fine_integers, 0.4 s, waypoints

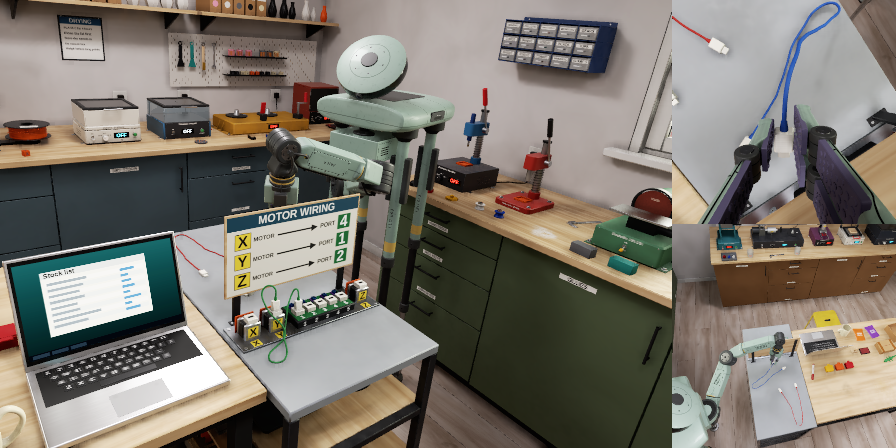R 747 123 176, -19 -15 -97, -60 80 -1, 17. Base. Camera 1696 913 704, -78 -50 -38, -57 82 9
74662,12254,17563,9246,-27636,1185,1706,0,0,0

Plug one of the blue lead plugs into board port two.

72174,11734,23905,13861,-23895,3056,8,13,20,1
